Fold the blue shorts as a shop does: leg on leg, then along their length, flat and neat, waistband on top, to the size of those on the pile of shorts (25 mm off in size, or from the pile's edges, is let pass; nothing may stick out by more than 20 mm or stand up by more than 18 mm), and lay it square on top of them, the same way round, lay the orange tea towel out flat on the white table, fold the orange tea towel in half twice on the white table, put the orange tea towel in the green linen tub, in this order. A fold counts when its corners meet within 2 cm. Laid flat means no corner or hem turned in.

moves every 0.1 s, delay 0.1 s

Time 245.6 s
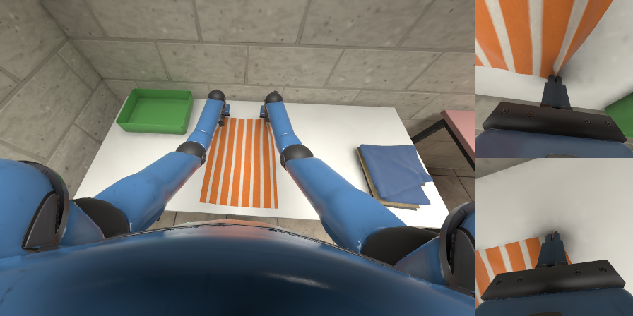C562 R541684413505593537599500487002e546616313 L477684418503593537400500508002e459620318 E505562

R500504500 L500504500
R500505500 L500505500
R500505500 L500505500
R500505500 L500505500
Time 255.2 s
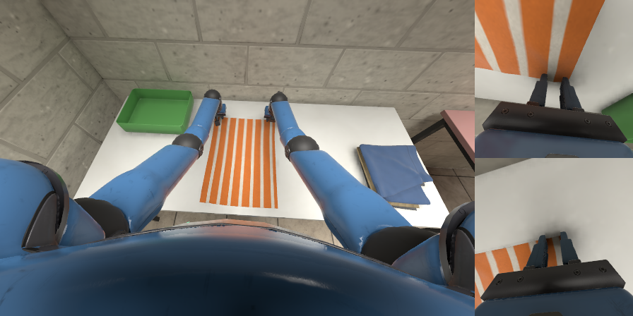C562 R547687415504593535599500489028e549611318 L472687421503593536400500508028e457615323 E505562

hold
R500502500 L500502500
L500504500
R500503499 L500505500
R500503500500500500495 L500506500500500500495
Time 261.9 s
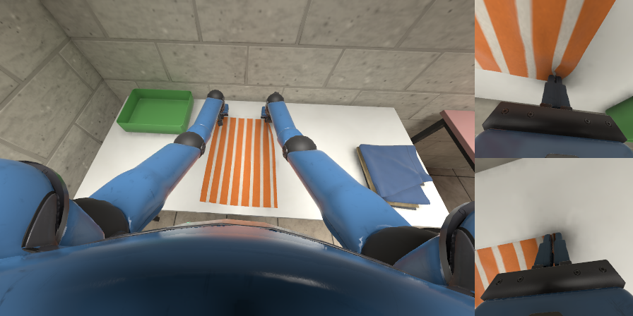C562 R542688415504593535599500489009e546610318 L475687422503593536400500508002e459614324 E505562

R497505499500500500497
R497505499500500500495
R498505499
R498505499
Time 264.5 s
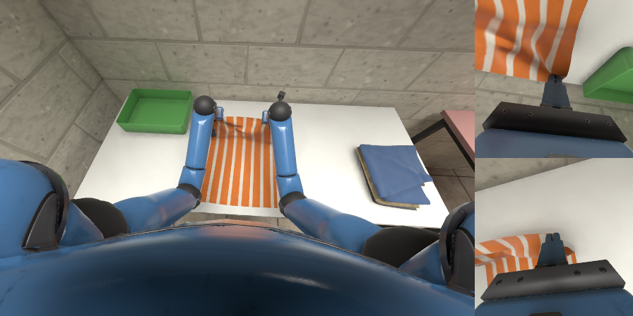C562 R537653382506583555599500489003e546641281 L473652388504583555400500507002e454642289 E505562

R499479479504500499500 L499479478504500500500
R499482481503500499500 L499482481504500500500
R499485485503500500500 L499486486503500500500
R499489489502500500500 L499490489502500500500
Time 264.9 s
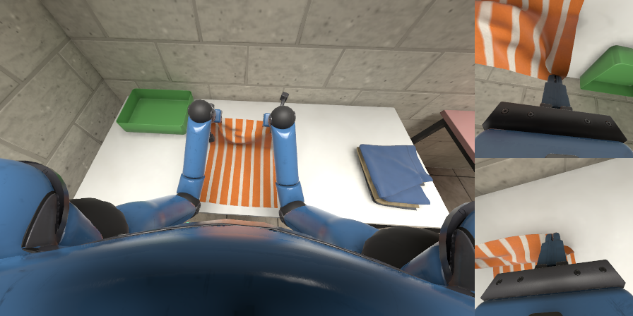C562 R537644373506580560599500489003e546644276 L472643380505580560400500508002e453644283 E505562

R499494495 L499494494
hold
hold
hold
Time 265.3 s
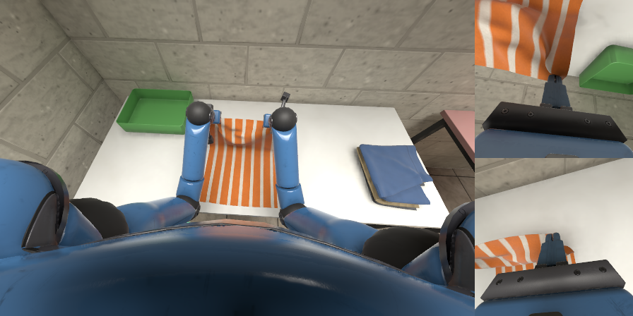C562 R536642371506579561599500489003e546644274 L472641377505579561400500508002e453645281 E505562

hold
hold
R500499499
R500499498
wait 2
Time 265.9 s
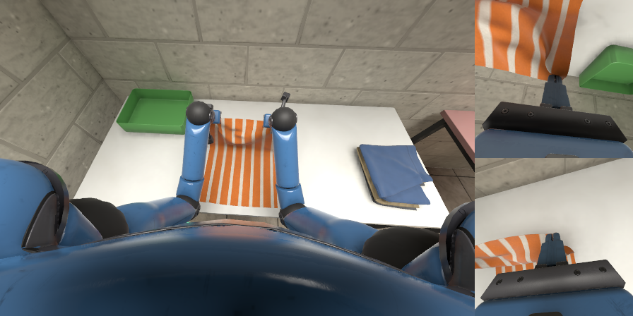C562 R536642371506579561599500489003e546644274 L472641377505579561400500508002e453645281 E505562

hold
hold
B496500500
B484500500
B468500500
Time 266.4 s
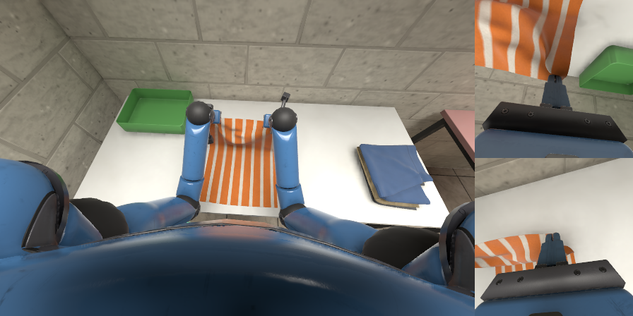C562 R536642370506580560599500489003e546644273 L472641377505579561400500508002e453645281 E505562

B456500500
B451500500
B454500499
B464500499
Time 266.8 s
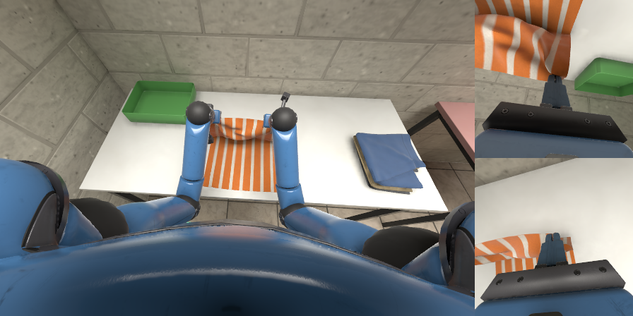C561 R536641371506579561599500489003e546644278 L472641378505579562400500508002e453645285 E505562

B481500500
hold
hold
hold
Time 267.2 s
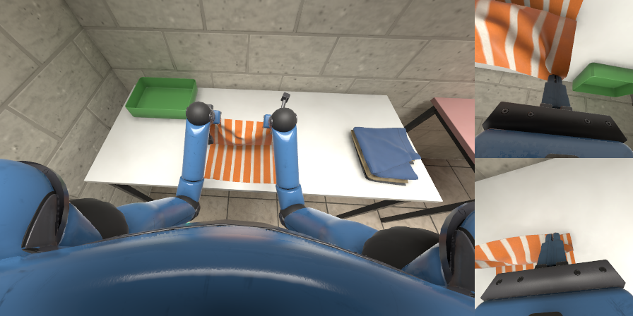C562 R536641371506579561599500489003e546644274 L472641377505579562400500508002e453645281 E505562

hold
hold
hold
hold
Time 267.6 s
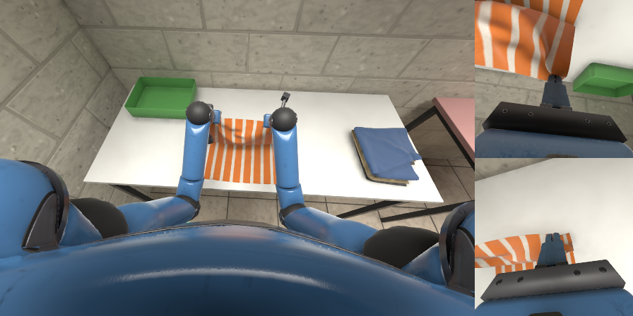C562 R536641371506579561599500489003e546644275 L472641378505579561400500508002e453645282 E505562

hold
hold
hold
hold
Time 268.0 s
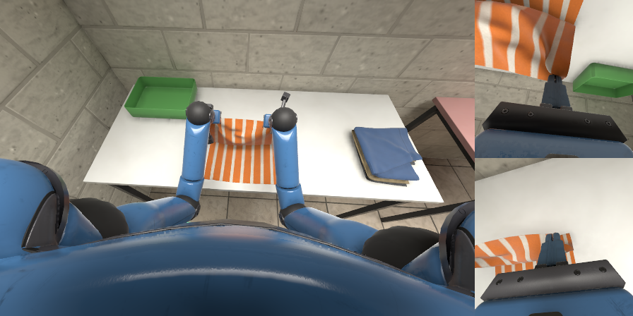C562 R536642371506579560599500489003e546644273 L472641377505579561400500508002e453645281 E505562

hold
R500505494502500500500 L499505494502500500500
R499511489505500499500 L498511488505500500500
R499515483507500499500 L498516482507500499500
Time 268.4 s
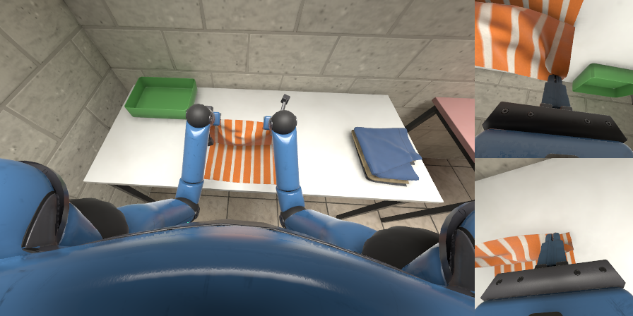C562 R536643369506578562599500489003e546645271 L471643375505578563400500508002e452646279 E505562

R499517479509500499500 L498518478509500499500
R498519478510500499500 L497520476509500499500
R498519478509500499500 L497520477509500499500
R499520478509500499500 L498520478509500500500
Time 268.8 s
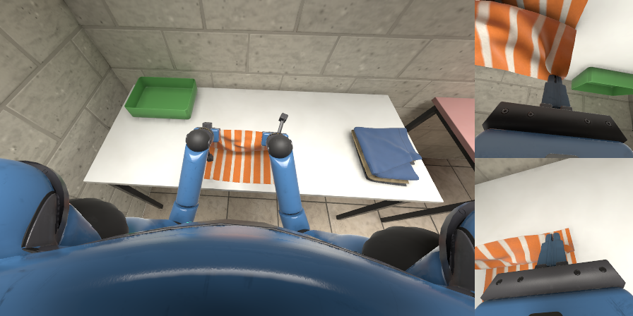C562 R536651361508569572599500489003e550649254 L470651366506569572400500508002e447650260 E505562

R499520479509500499500 L498520478509500500500
R499520478509500499500 L498520477509500499500
R498519477509500499500 L498520476509500499500
R498520477508500499500 L498520476508500499500
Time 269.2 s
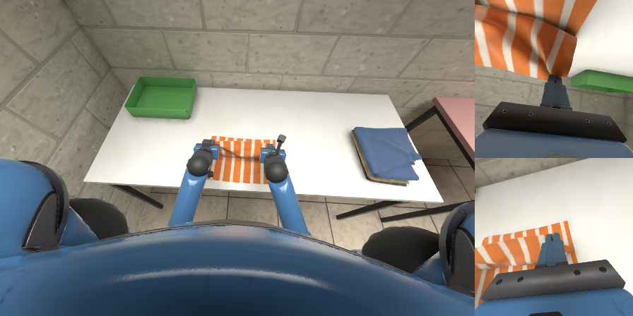C562 R535660350509558581599500489003e556650234 L469660356506558581400500507002e440649239 E505562

R498520477508500499500 L498520476508500499500
R498519477508500499500 L499520476508500500500
R498519478508500500500 L498519477508500500500
R499518479507500500500 L498518479507500499500
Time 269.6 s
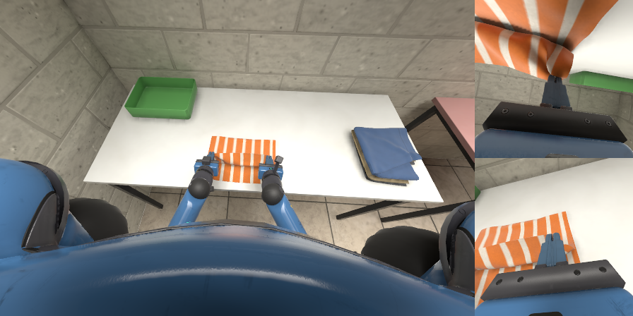C562 R534669340510548587599500489003e564646220 L468669345506548588400500507002e432644223 E505562

R499516481506500499500 L499516481506500499500
R499513485505500499500 L499512484505501500500
R499510489504500500500 L499509488504501500500
R500505494 L500505494
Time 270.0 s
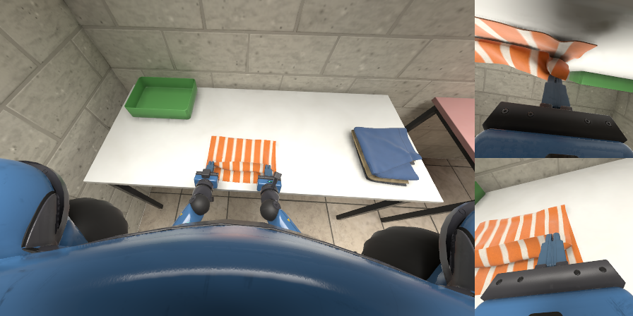C562 R534675333510540591599500489003e572643214 L468675338507540591400500508002e424640216 E505562

hold
hold
hold
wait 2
R500495504499500500500 L500496505499499500500
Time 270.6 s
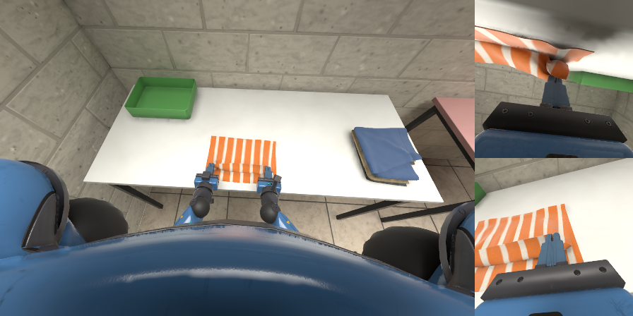C562 R534676332510539592599500489003e574642213 L468676337508539592400500508002e423639215 E505562

R500490510497500500500 L500491510497499500500
R501487514496500500500 L500486514496500500500
R501484516495500501500 L501484517495500501500
R501482518495500501500 L501482518495499501500
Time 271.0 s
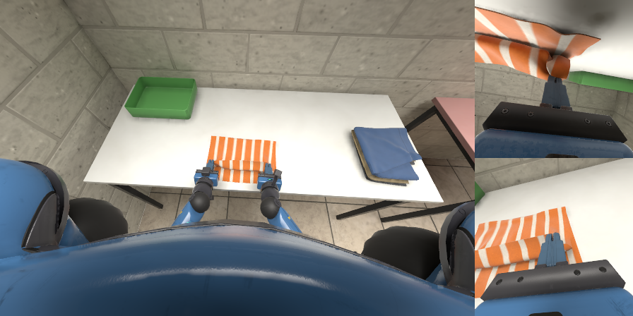C562 R534673335510542590599500489003e570644215 L468673340507542590400500508002e426641217 E505562

R501482518495500500500 L501482518495499500500
R502482517495500500500 L501483517495500500500
R502482517495500500500 L501482517495500501500
R501483517494501500500 L501482518495500501500
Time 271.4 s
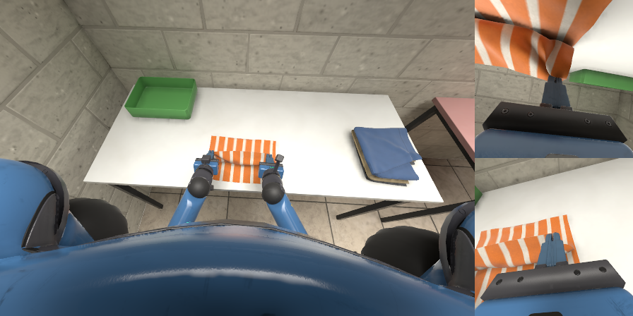C562 R534665343509549586599500489003e563647221 L468665348506549587400500507002e433645224 E505562

R501482518494501501500 L502482518494500500500
R502482518495500501500 L501482517494500500500
R502482517495500500500 L501482517495500501500
R501482517495500500500 L501482517496499501500
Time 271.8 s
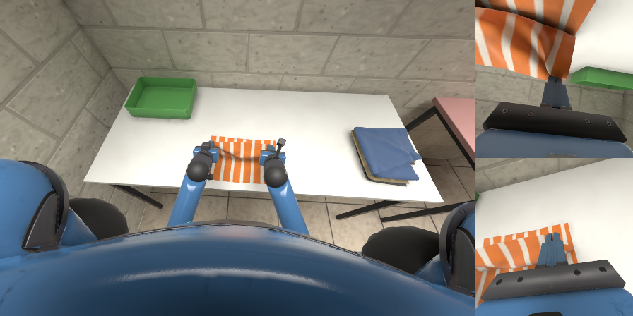C562 R535657351509557582599500489003e557649232 L469657356506557582400500507002e439648236 E505562

R501481517496500501500 L501481517496499500500
R501481517496500501500 L501481517495500500500
R502481517495500500500 L501481517495500500500
R501481517495500500500 L501481517496500500500
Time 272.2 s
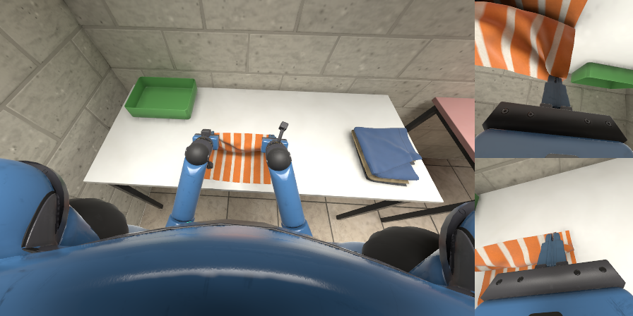C562 R536649359509562578599500489003e552650246 L470649364505562578400500507002e445650251 E505562

R501481517496501501500 L501481517496500501500
R501481517496501501500 L501481517495500501500
R502482517496500500500 L501482518495500500500
R502483518495500500500 L501483518496499500500
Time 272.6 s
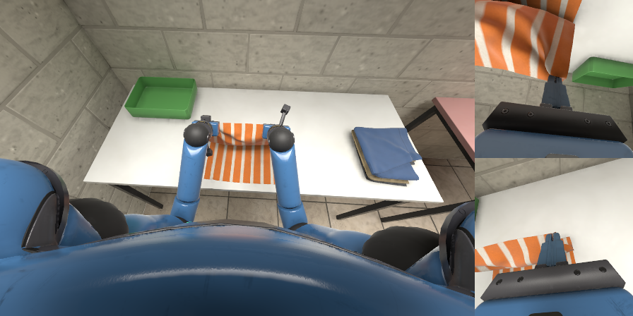C562 R536640366509567573599500488003e548648261 L470640371505567574400499507002e449649267 E505562

R501483518495500500500 L502484518496500500500
R501484519496500501500 L502484519495500500500
R502485520496500501500 L501484521495500501500
R502485522495500500500 L501485522495500501500
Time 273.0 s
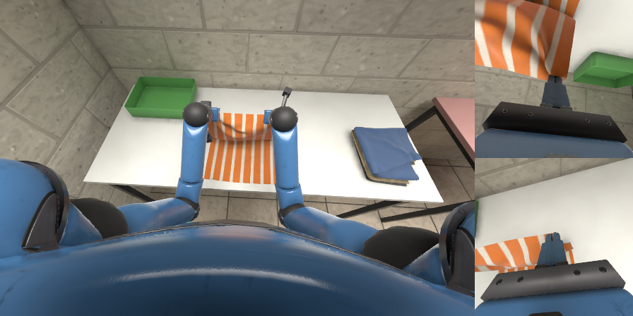C562 R537633374508572568599500489003e545643276 L471633380505572569400500507002e453645282 E505562

R501486522495500500500 L502487522496500500500
R501492522496500501500 L502492522497500500500
R502500521 L502499521497500500500
R502510521499500500500 L502510521
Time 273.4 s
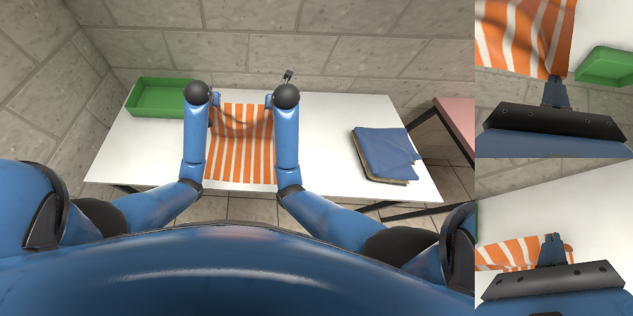C562 R538628384507577563599500489003e544637289 L472628389504577564400500507002e456638296 E505562

R502518520 L501518520
R501520515501500500500 L501520514
R500517507 L500518507502500500500
R500513496503500500500 L499514496503500500500
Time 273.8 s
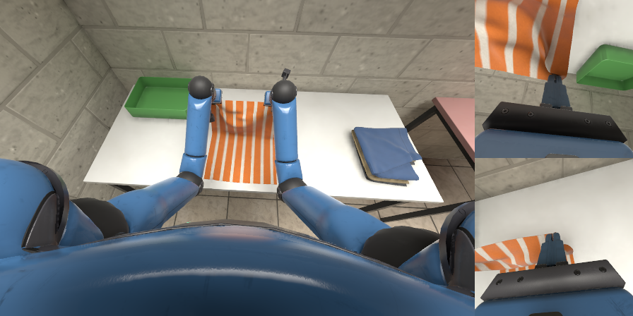C562 R538635393507578562599500489003e544635292 L472635398504578562400500507002e456637299 E505562

R499509486504500500500 L499509486504500500500
R498506478505500499500 L499506477505500500500
R498506473505500499500 L498506471505500500500
R498506471505500500500 L498506469505500499500
